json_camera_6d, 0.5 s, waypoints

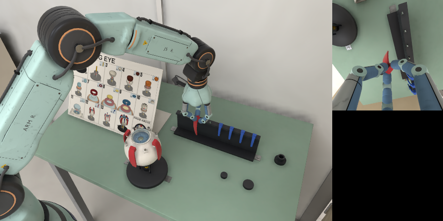R 104 23 930, 7 70 71, 95 -26 16, 11, tips 0 -7 145, 14 7 146, -15 7 146. Base. Camera 1646, -6 -72 -70
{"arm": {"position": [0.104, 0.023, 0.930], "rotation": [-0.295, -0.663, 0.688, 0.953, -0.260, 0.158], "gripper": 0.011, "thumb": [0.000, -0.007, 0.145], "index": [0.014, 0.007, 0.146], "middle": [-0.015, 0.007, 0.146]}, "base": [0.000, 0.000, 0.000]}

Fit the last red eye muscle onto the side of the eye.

{"arm": {"position": [0.053, 0.013, 0.914], "rotation": [0.624, -0.587, 0.516, 0.778, 0.405, -0.480], "gripper": 0.000, "thumb": [0.000, -0.004, 0.143], "index": [0.001, 0.004, 0.140], "middle": [-0.002, 0.004, 0.141]}, "base": [0.000, 0.000, 0.000]}
